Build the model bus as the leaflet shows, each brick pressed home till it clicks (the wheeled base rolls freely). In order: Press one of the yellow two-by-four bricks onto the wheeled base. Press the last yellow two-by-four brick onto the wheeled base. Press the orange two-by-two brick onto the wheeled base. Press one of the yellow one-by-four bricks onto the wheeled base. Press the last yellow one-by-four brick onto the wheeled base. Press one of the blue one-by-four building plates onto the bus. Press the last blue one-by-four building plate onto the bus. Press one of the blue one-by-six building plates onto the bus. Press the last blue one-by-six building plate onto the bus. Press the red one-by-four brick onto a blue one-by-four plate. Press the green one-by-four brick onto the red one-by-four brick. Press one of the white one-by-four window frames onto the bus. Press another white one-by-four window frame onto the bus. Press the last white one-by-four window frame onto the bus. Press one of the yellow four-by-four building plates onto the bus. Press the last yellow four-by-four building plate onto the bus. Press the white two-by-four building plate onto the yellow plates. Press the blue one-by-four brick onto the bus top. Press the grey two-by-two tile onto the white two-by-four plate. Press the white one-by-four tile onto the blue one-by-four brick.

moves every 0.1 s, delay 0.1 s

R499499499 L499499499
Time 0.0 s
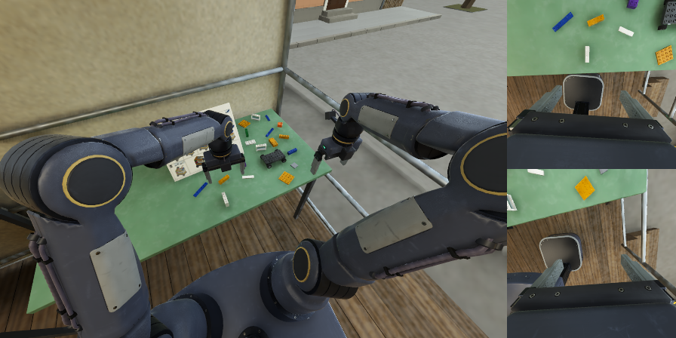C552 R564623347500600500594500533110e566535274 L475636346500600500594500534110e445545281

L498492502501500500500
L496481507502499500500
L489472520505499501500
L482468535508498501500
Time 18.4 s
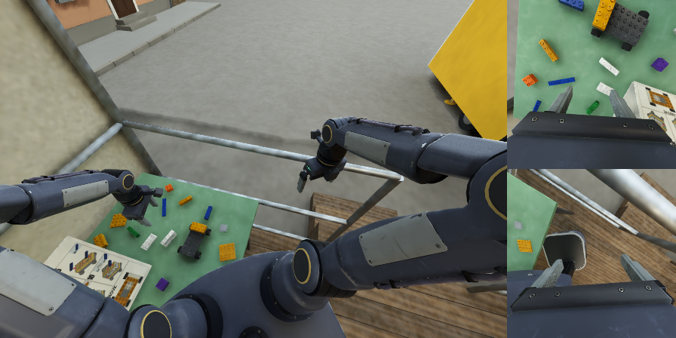C552 R552631334500600500594500533110e566535267 L398666323501600500504500400070e396554267

L436506495500483501500
L439509493500483500500
L440512490500482500500
L440516487500480501500
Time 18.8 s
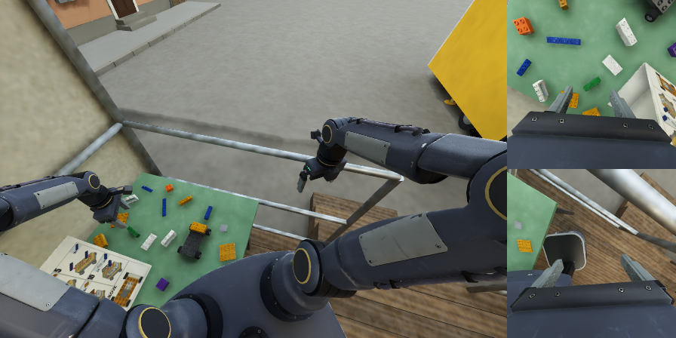C552 R552631334500600500594500533110e566535267 L371669321501600500530500405070e389559264

L444519484500480501500
L446524480500479501500
L452529477500480501500
L461533477500482501500
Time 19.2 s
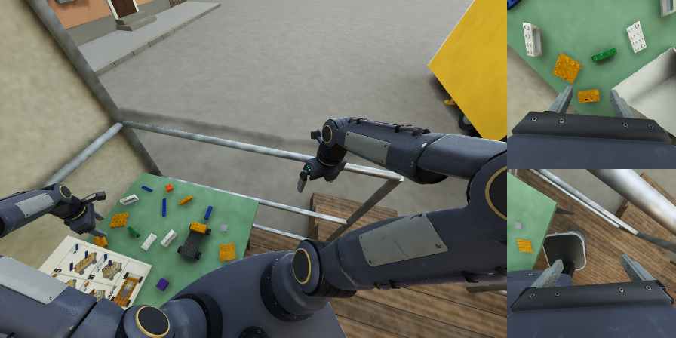C552 R552631334500600500594500533110e567535267 L348679314501600500557499418070e381568264

L471533480500486501500
L484528488501491500500
L493522493
L498512498500499501500
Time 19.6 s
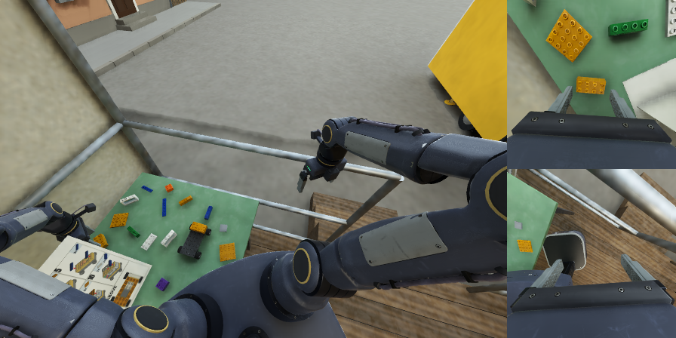C552 R552631334500600500594500533110e567535267 L337692307501600500571499429070e374579264

hold
hold
hold
hold
hold
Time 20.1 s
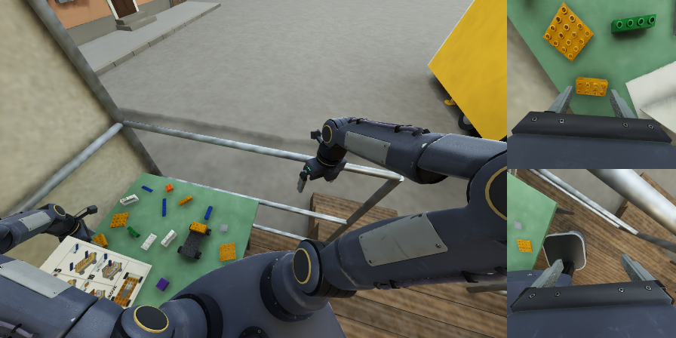C552 R552631334500600500594500533110e567535267 L337694307500600500571500429070e373581264

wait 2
L502503500500501500500
L502507500500502500500
L501507500
L500505500
hold
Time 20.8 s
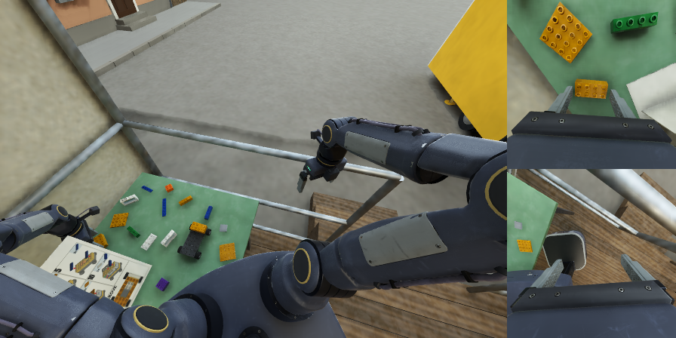C552 R552631334500600500594500533110e567535267 L337696307500600499570500428070e373582265

hold
L501499499501500500460
L501499499501500500460
L501499499500500500460
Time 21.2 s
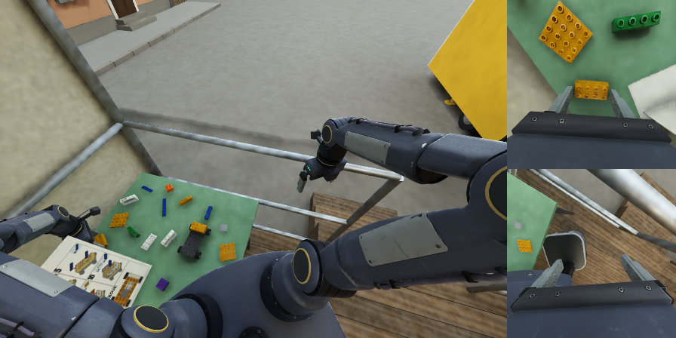C552 R552631334500600500594500533110e567535267 L337697307500600500570500428070e373583265

hold
L500500500500500500460
L500499500500500500460
L501499499500500500490
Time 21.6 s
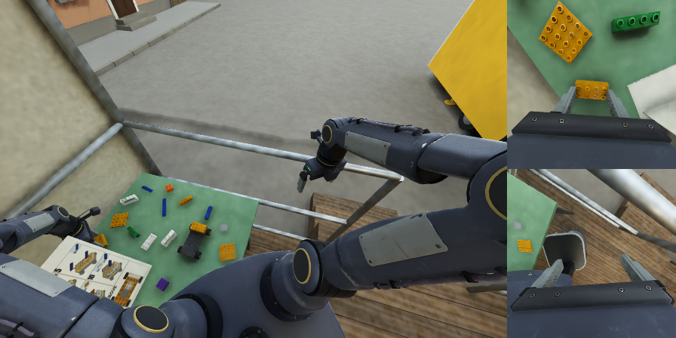C552 R552631334500600500594500533110e567535267 L337697308500600500570500428057e372583265

L501500499500500500490
L501499499500500500490
hold
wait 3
L500482500
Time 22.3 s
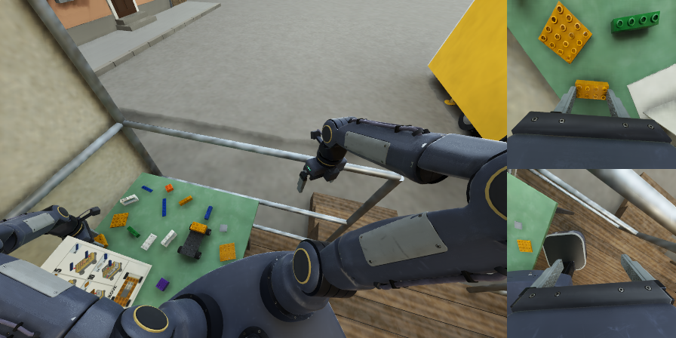C552 R552631334500600500594500533110e567535267 L337697307500600500570500428057e373583265

L501463500
L503446501
L506440501500498500500
L512436504500496500500
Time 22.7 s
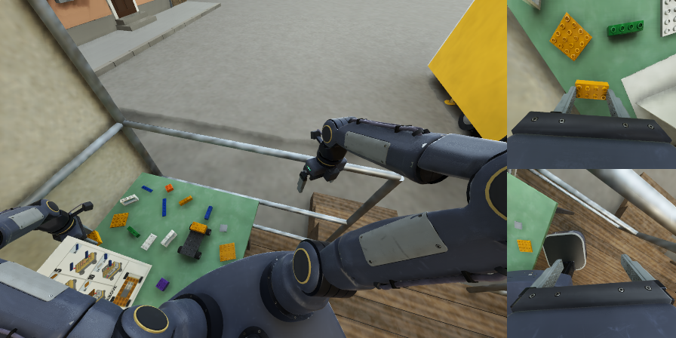C552 R552631334500600500594500533110e567535267 L337684308500600500570500428057e376574262

L520439505500495500500
L532446505500493500500
L544454505500490499500
L554468503499489499500
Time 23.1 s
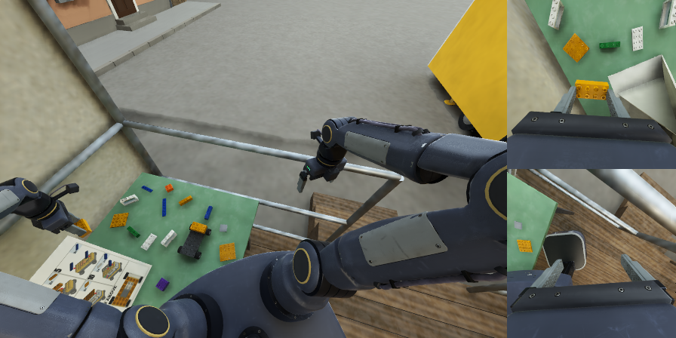C552 R552631334500600500594500533110e567535267 L345658310499600500575501434057e386558256

L561480500500488499500
L565492496500489500500
L564500493500490500500
L564507491500491499500
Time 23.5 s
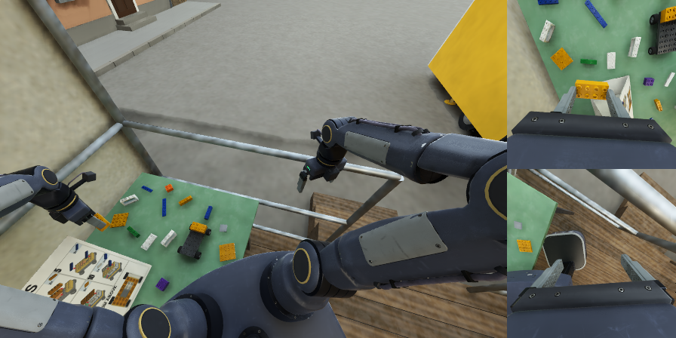C552 R552631334500600500594500533110e566535267 L370649310499600500585501447057e398546251

L564512489500491499500
L563516488500492499500
L561519487500492499500
L560523486500493499500
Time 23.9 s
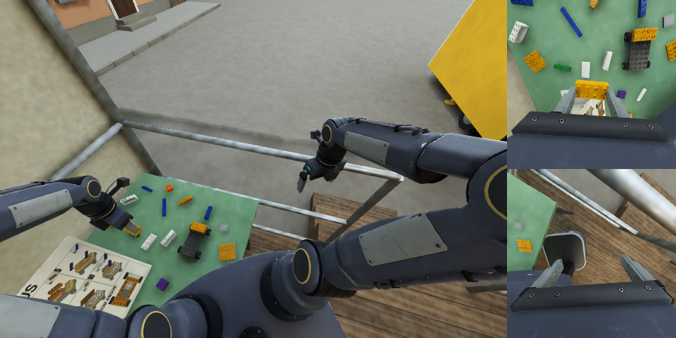C552 R552631334500600500594500533110e566535267 L396654306500600500591501459057e405542249

L558528486500493500500
L554533487500494500500
L551538487500495499500
L540541489500496499500
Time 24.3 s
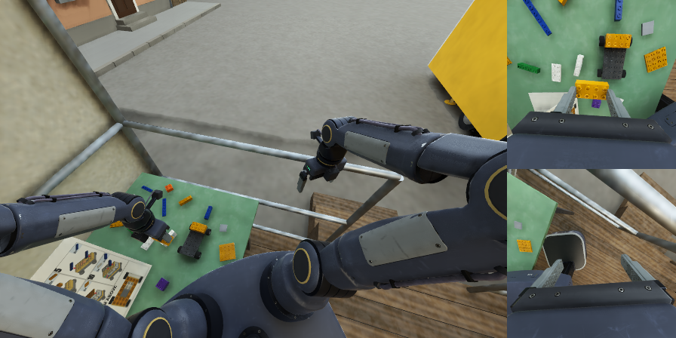C552 R552631334500600500594500533110e566535267 L421666301499600500595501468057e410542259

L529541491500496499500
L516534495
L506525497
L501515498
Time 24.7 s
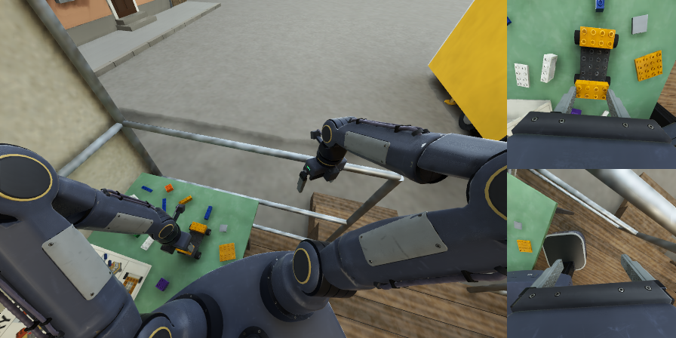C552 R552631334500600500594500533110e566535267 L434682297500600499596500472057e420548281

L500506499
hold
hold
L500500499
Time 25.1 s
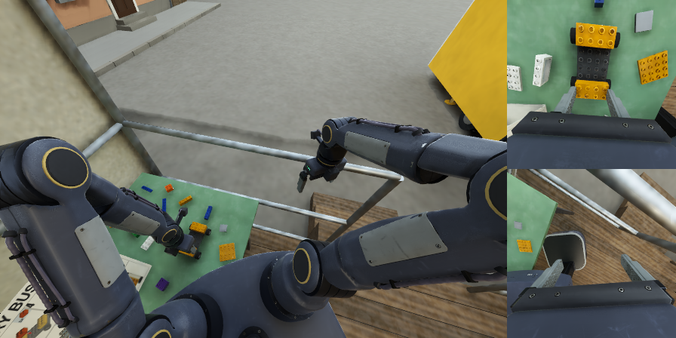C552 R552631334500600500594500533110e566535267 L434687297500600500596499472057e424551286

hold
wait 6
L499500499
hold
hold
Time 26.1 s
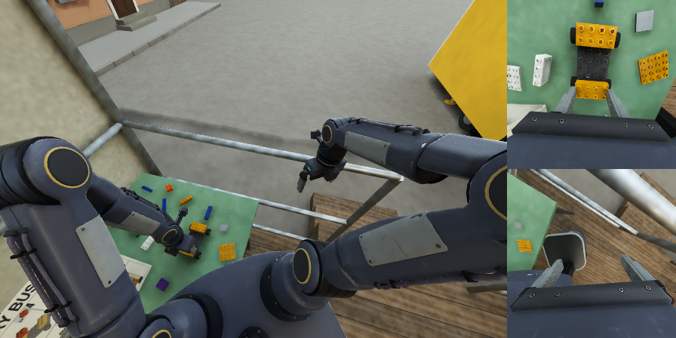C552 R552631334500600500594500533110e566535267 L434687297500600500596500472057e424551286

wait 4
L500501499
L499502499501500501500
L499502499
L500502499
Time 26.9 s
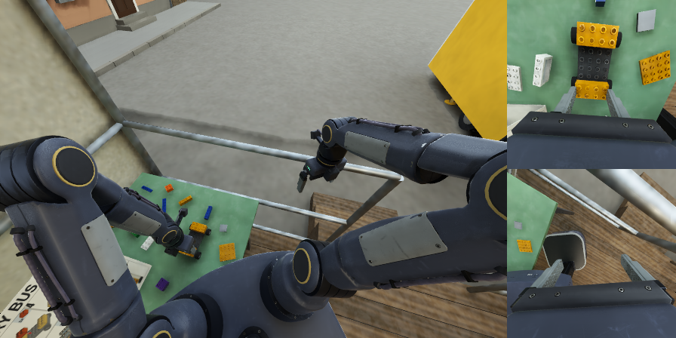C552 R552631334500600500594500533110e566535267 L434688297500600500596500472057e426552287

L500502499
L500503499
L500504499
L500506498
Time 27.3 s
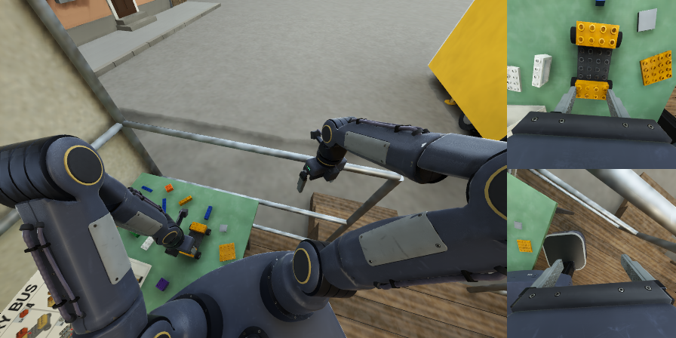C552 R552631334500600500594500533110e566535267 L434688297500600501596501472057e427552288

L500509498
L499510498
L499509498
hold
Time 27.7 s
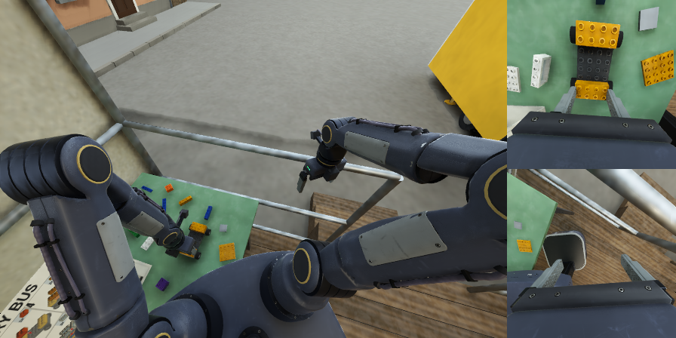C552 R552632334500600500594500533110e566535267 L433689297499600501596501472057e429553290

hold
L500507499
hold
L500504499
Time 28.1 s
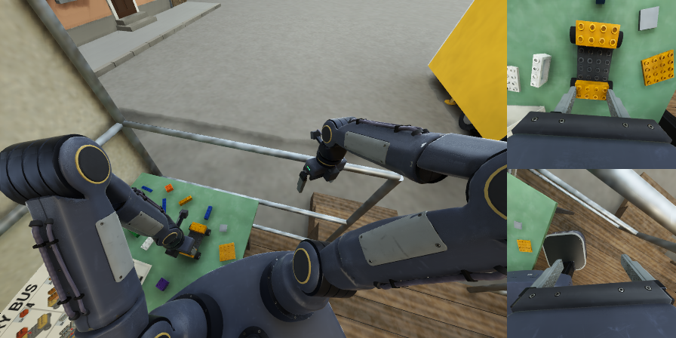C552 R552632334500600500594500533110e566535267 L433689297499600501596501472057e429553290

L500500500500500500510
L500499500500500500505
hold
hold
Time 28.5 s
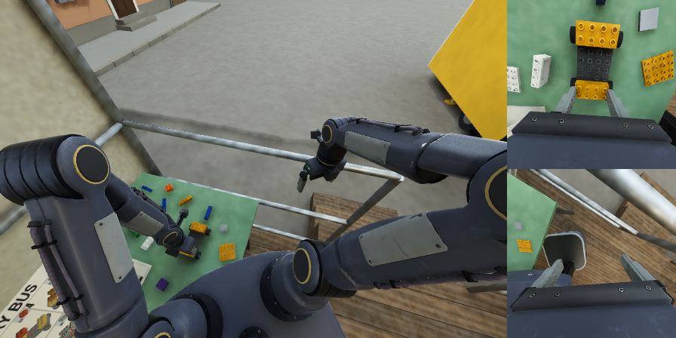C552 R552631334500600500594500533110e566535267 L434689297499600501596501472059e429553289

hold
hold
L500500499
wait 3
L499486501500499500500e477491481
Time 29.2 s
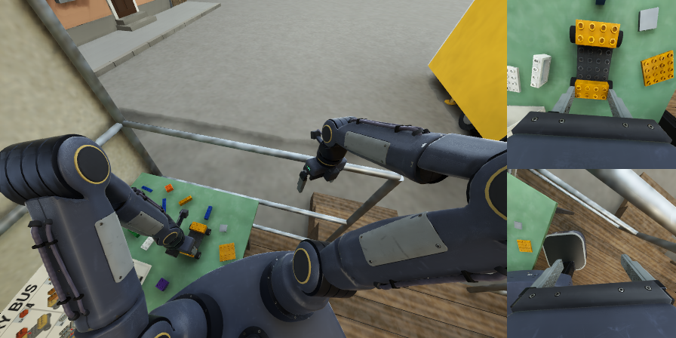C552 R552631334500600500594500533110e566535267 L434689297499600501596501472062e429553290

L497472505500498500482e461483463
L487465520500494500500e457485458
L479467535500489500500
L473476548500485499500
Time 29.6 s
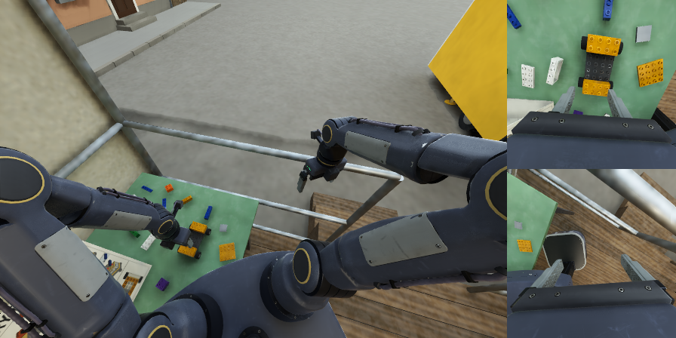C552 R552631334500600500594500533110e566535267 L430678303499600501598501479054e417548278

L470487553500483499500
L468497556500482500500
L469502555500482500500
L468506556500482500500
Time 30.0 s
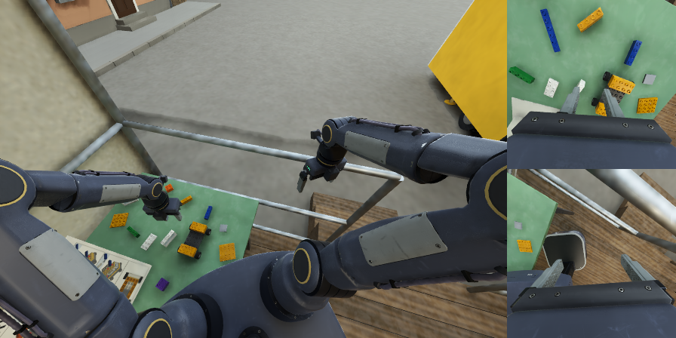C552 R552631334500600500594500533110e566535267 L418674325500600500600500503044e409551277

L469509554501482501500
L469513553501482501500
L469515554501483500500
L470518553501483500500
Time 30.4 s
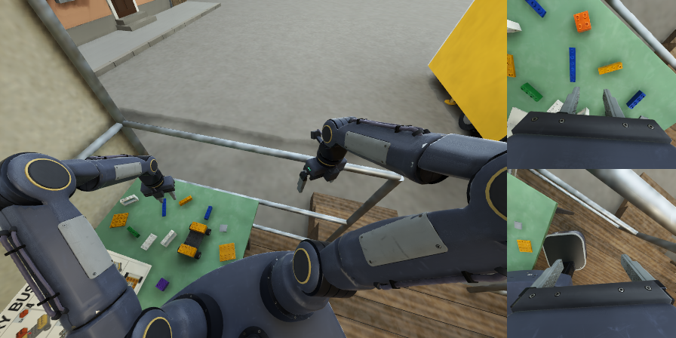C552 R552631334500600500594500533110e566535267 L405678349500600500596500530044e406564290

L471521551501484501500
L474523546501486501500
L478524537501488501500
L484523525501491501500
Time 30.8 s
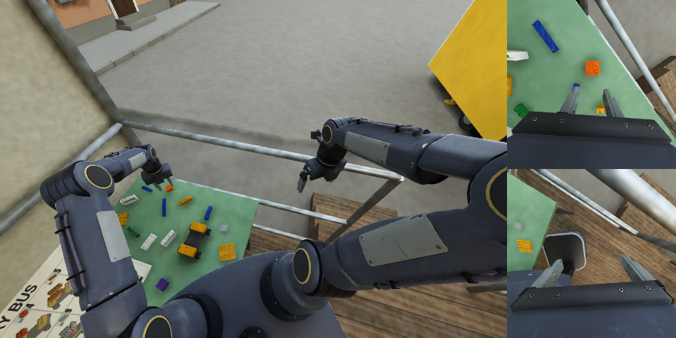C552 R552631334500600500594500533110e566535266 L393687369500600500587500550044e405584302

L492519513
L497511505501498500500
hold
hold
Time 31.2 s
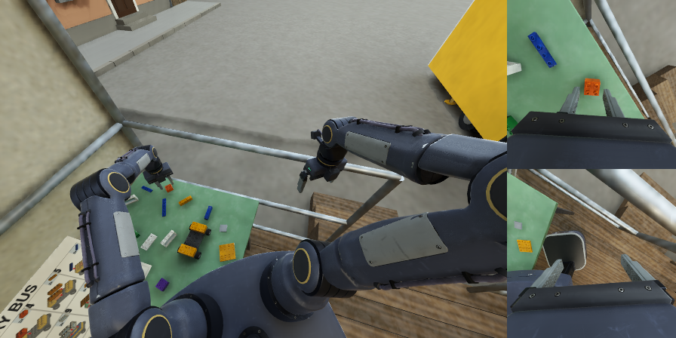C552 R552631334500600500594500533110e566535266 L390694375501600500583499556044e406597307

hold
L500500499
L500501499
L500507499
L500513499
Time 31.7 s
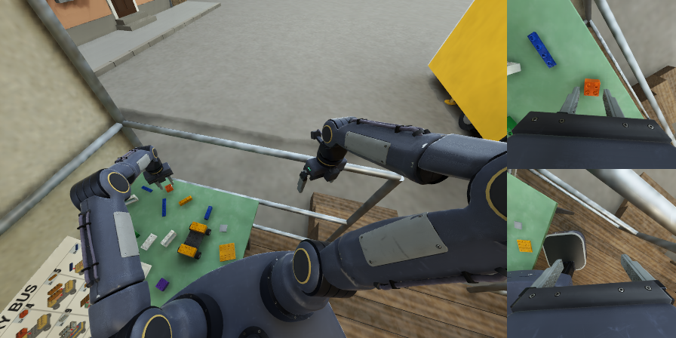C552 R552631334500600500594500533110e566535267 L390694375500600500583499556044e406597307

L501514499
L501511500
hold
L500502499
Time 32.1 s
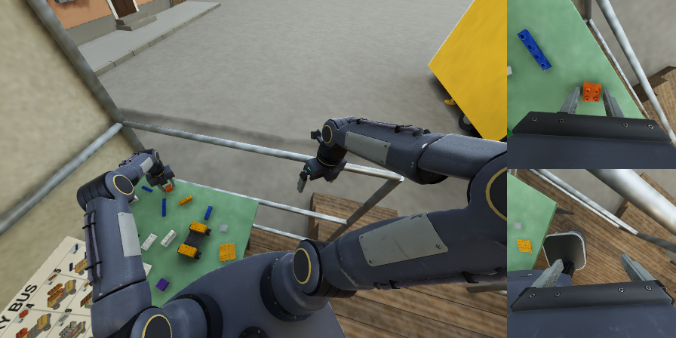C552 R552631334500600500594500533110e566535267 L390700375500600500583499556044e406601308

hold
L500499499500500500460
L500499499500500500460
L500499499500500500460
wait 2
L500499499500500500469
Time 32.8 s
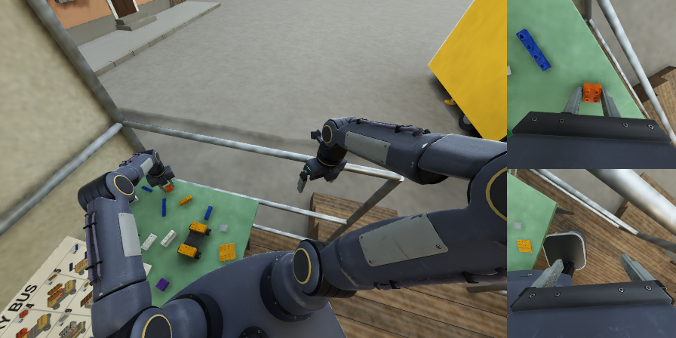C552 R552631334500600500594500533110e566535266 L390700375500600500583500556031e406602309

hold
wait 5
L503487496500502500500
L508475490500504500500
L518468477500509501500e497454485
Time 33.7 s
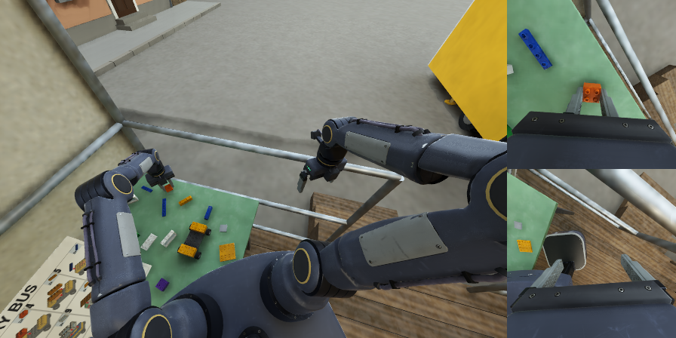C552 R552631334500600500594500533110e567535266 L391697374500600500584500554031e406600308

L527471463500514500500e497446479
L534475455500517500500e501447476
L536480452499518500500
L537486451499519500500
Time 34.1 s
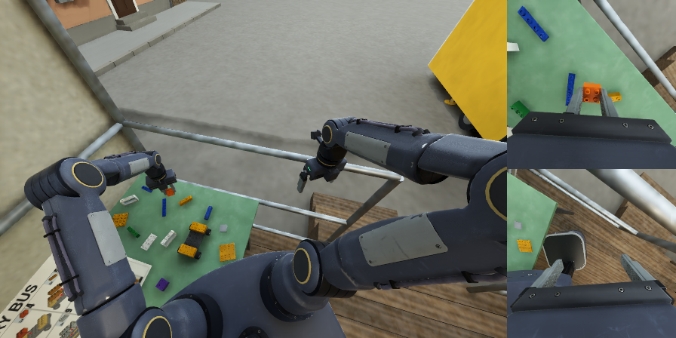C552 R552631334500600500594500533110e566535267 L403686359499600501593500536031e406578300

L539487449499520499500
L539490449499520499500
L539492449499520500500
L538496450499520500500
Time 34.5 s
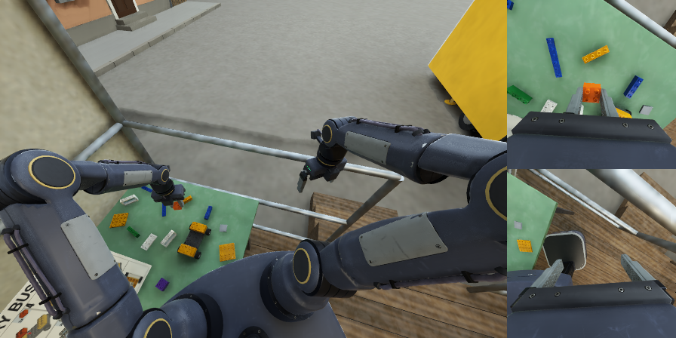C552 R552631334500600500594500533110e566535267 L419681338500600500600500508031e409562290

L538498450499520500500
L535501453500518499500
L529505461500515499500
L520510473499511500500
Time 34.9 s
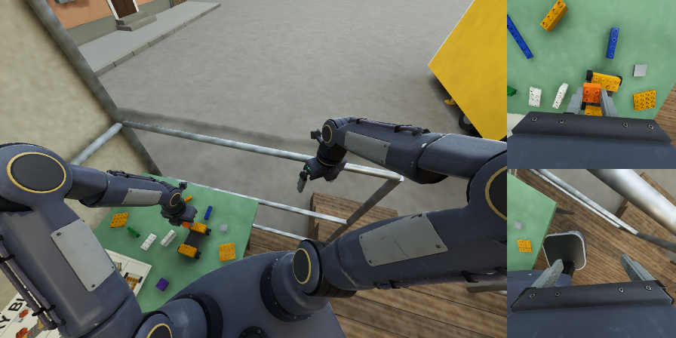C552 R552631334500600500594500533110e566535267 L434680318500600500598500480031e415553285

L512512485499506500500
L505510493500502500500
L501506497
hold
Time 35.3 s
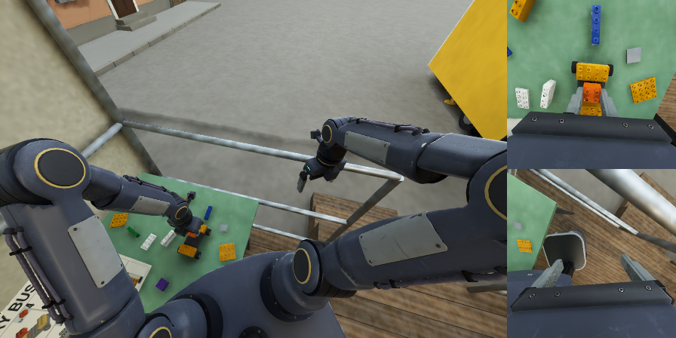C552 R552631334500600500594500533110e566535267 L438685312500600500596500472031e421554288

hold
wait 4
L500502499
L500505499500499500500
L500505499
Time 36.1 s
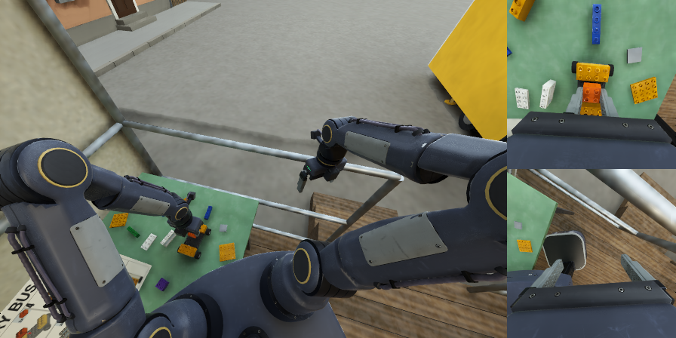C552 R552631334500600500594500533110e566535267 L438686312500600500596500472031e421554288

hold
L500501499
L500502499
hold
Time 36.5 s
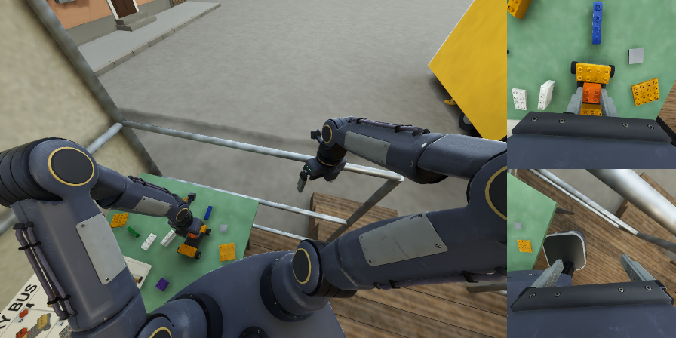C552 R552631334500600500594500533110e566535267 L438687312500600500596500473031e422555290

hold
hold
L500503499
L500505500
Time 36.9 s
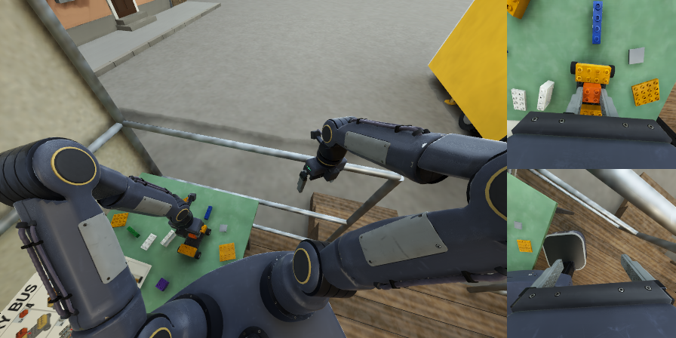C552 R552631334500600500594500533110e566535267 L438688312500600500596500473031e422555290

L500506500
L500506500
L500506499
L500504499
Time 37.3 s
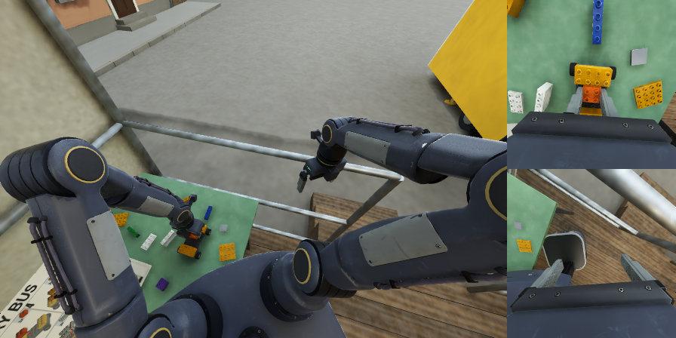C552 R552631334500600500594500533110e566535267 L438691312500600500596500473031e423557293

L499504498
L499506498
L499507498
hold
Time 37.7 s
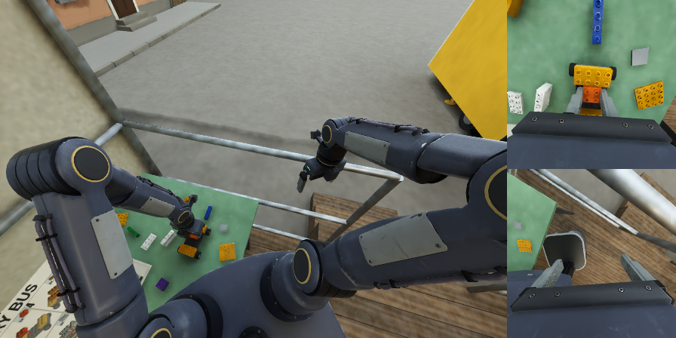C552 R552631334500600500594500533110e566535267 L438691313499600500596501473031e424558294

hold
hold
L499501498
L500500499500500500510
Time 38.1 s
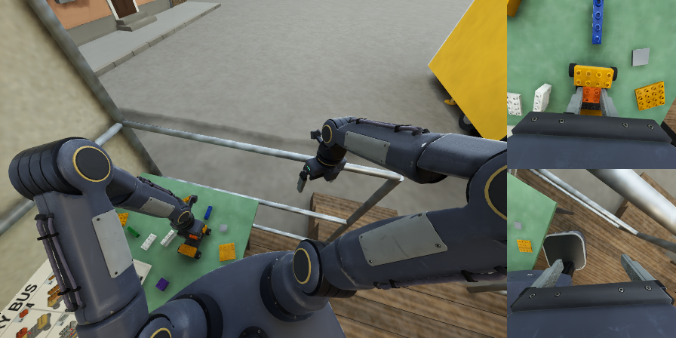C552 R552631334500600500594500533110e566535267 L438692312500600500596500473031e424559294

L500499499500500500505
hold
hold
hold
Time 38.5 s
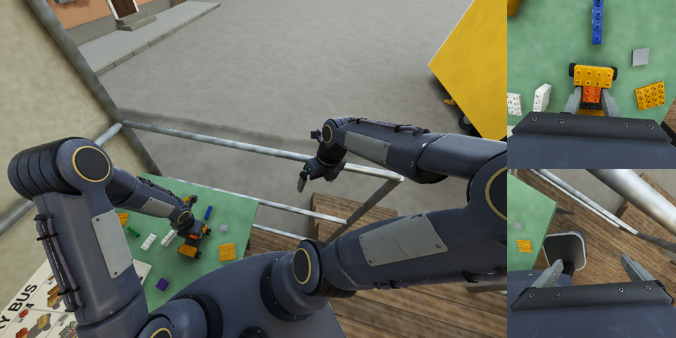C552 R552631334500600500594500533110e566535267 L438692312500600500596500473036e424558294

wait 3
L499484500
L497468504500502500493
L488463519500509500500
L478470536500516500500
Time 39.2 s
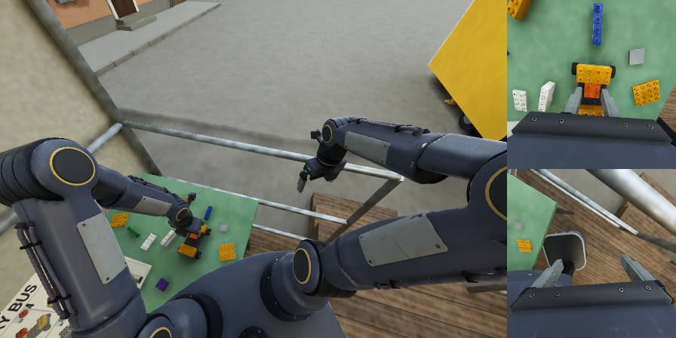C552 R552631334500600500594500533110e566535267 L438685313500600500596500472036e421554288

L470483549500521500500
L467498554500524500500
L467511554500524500500
L469519552501523500500
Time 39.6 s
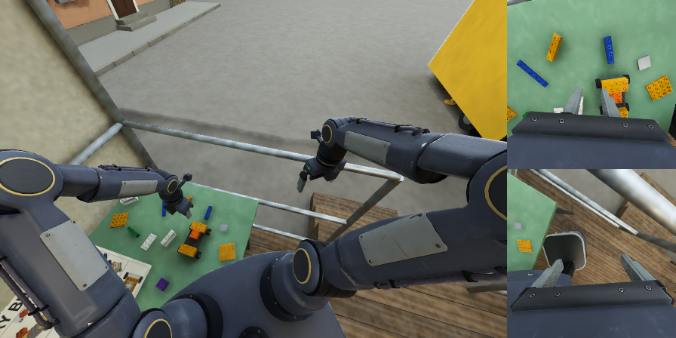C552 R552631334500600500594500533110e566535267 L427678332500600499584500446036e408559286

L473525546501521500500
L478529538501517500500
L486527524501511501500
L494522511501506501500
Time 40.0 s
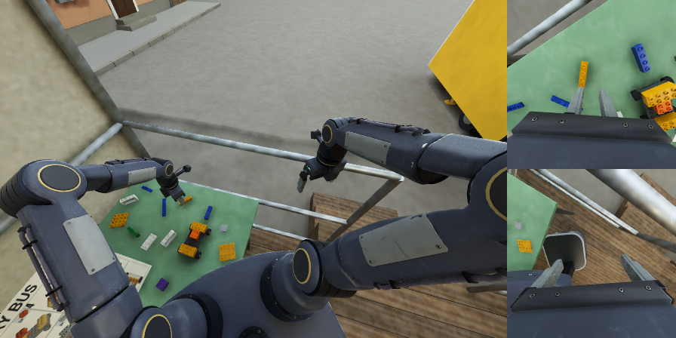C552 R552631334500600500594500533110e566535267 L415688352501600499564499423029e401576296

L498513503
hold
hold
hold
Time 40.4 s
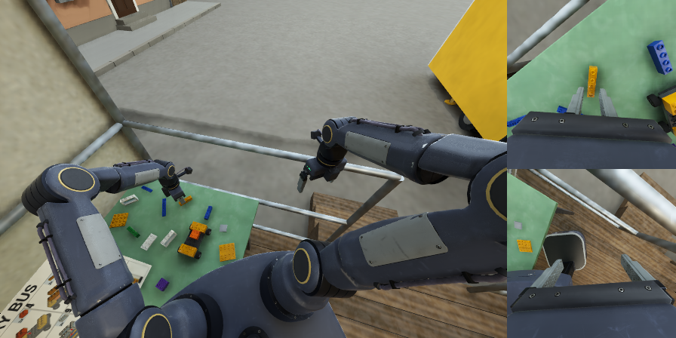C552 R552631334500600500594500533110e566535267 L413694355500600499560500420029e400582299

hold
L500507499
L500514499
L500515499e497512504
L500511499
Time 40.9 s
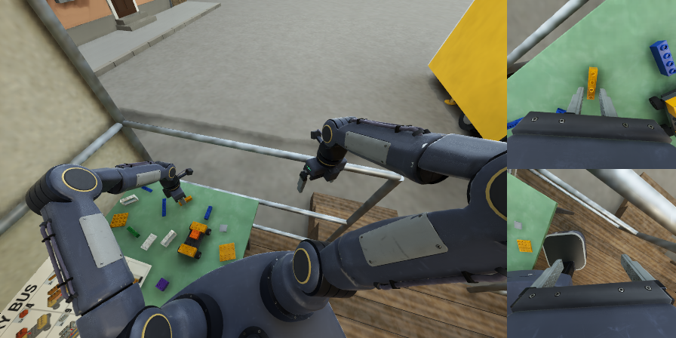C552 R552631334500600500594500533110e566535267 L413697355500600500560500420029e401584300

hold
hold
hold
L500499499501500500471
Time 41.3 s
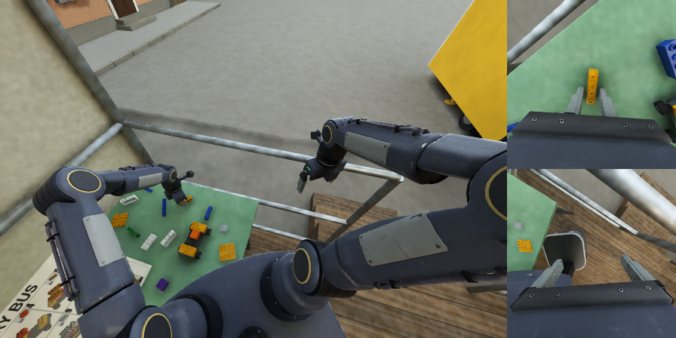C552 R552632334500600500594500533110e566535267 L413700355500600500560500420029e400586300

hold
L500500499500500500500
hold
hold
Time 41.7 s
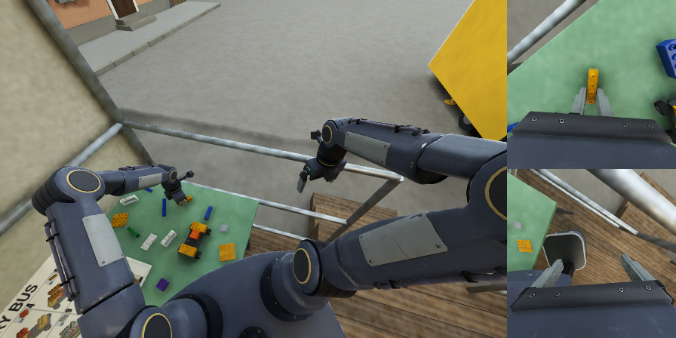C552 R552632334500600500594500533110e566535267 L413700355500600500560500420015e400586300

hold
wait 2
L501487496500499500500
L503474491500497500500
L509465476500491500500
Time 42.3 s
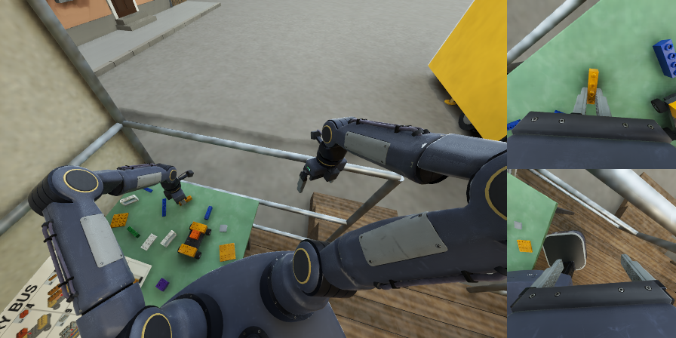C552 R552632334500600500594500533110e566535267 L414697354500600500561500421015e400585299

L515465461500485500500
L518471450500481500500
L520477444499479500500
L521484441499477499500
